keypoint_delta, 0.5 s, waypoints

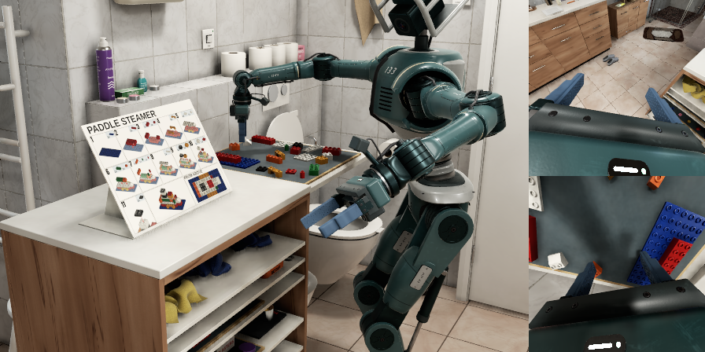R -79 552 2239, 0 100 0, -3 0 -100, 79. L 92 408 1012, -83 47 -30, -19 25 95, 110. Base. Camera 1506, 0 30 95, 100 0 0

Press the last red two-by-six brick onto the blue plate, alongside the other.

R554501615431500492572500507 L500500500 B500500500
